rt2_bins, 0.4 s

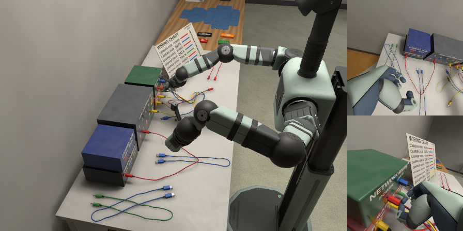R 686 -276 914, 56 -1 -83, -1 -100 0, 1, tips 14 26 91, 16 40 91, 5 38 53, -9 36 47. L 477 315 1152, -11 -84 -53, -64 -35 69, 15, tips 14 -20 90, 14 -58 92, 5 -36 62, -8 -34 55. Base. Camera 329 1032 1867, 17 -74 -65, -98 -22 -1

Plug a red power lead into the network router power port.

0 135 129 129 128 128 128 255 128 130 126 129 126 126 128 128 128 128 128 128 128 128 128 128 128 128 208 128 128 128 128 128 128 128 128 128 128 128 128 128 128 128
